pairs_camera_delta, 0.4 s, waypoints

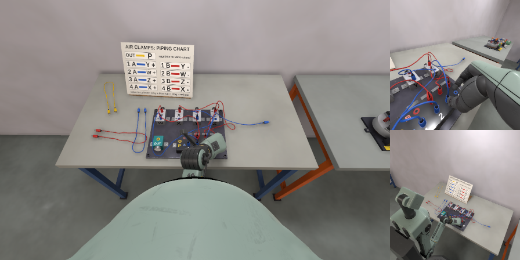R 61 58 815, -17 12 98, 91 -37 20, 10, tips 20 36 148, 21 77 150, 9 52 80, -14 49 72. Base. Head 0 56. Camera 811, 0 -56 -83

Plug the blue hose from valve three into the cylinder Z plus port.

position x=+8 y=-16 z=-57 rotation rx=-0.1 ry=+0.0 rz=+0.0 grip=+1 thumb thumb_x=+0 thumb_y=-1 thumb_z=+0 index index_x=+0 index_y=+1 index_z=+0 middle middle_x=-1 middle_y=+0 middle_z=+9 ring ring_x=+1 ring_y=+0 ring_z=+7 | base forward=+0 left=+0 turn_left=+0.0
